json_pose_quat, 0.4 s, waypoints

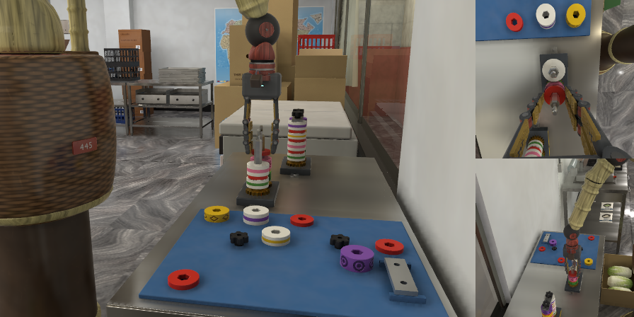R 429 358 127, 0 0 -100, -93 -37 0, 47. Base. Camera 935 -570 361, -51 82 -25, 85 53 0
{"arm": {"position": [0.429, 0.358, 0.127], "rotation": [0.000, 0.828, -0.561, 0.002], "gripper": 0.047}, "base": [0.000, 0.000, 0.000]}

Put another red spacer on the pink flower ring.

{"arm": {"position": [0.428, 0.358, 0.116], "rotation": [-0.002, 0.828, -0.561, 0.002], "gripper": 0.038}}
